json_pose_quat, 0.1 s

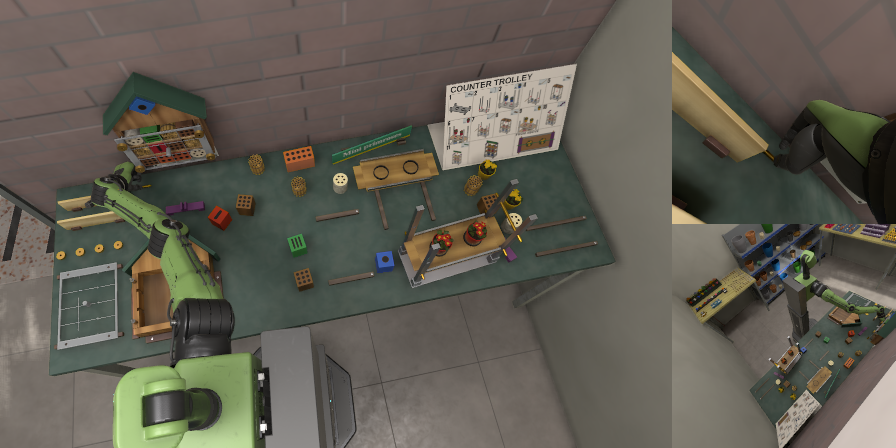R 400 -748 34, -23 -13 -96, 16 -98 9, 3, tips 15 34 125, 16 60 125, 6 44 74, -10 40 66. Base. Camera -189 31 1381, -4 -38 -92, -99 11 -1
{"arm": {"position": [0.400, -0.748, 0.034], "rotation": [0.054, 0.988, 0.074, -0.122], "gripper": 0.003, "thumb": [0.015, 0.034, 0.125], "index": [0.016, 0.060, 0.125], "middle": [0.006, 0.044, 0.074], "ring": [-0.010, 0.040, 0.066]}, "base": [0.000, 0.000, 0.000]}

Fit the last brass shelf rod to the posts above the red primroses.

{"arm": {"position": [0.399, -0.748, 0.021], "rotation": [0.056, 0.989, 0.078, -0.113], "gripper": 0.004, "thumb": [0.015, 0.033, 0.125], "index": [0.015, 0.061, 0.125]}, "base": [0.000, 0.000, 0.001]}
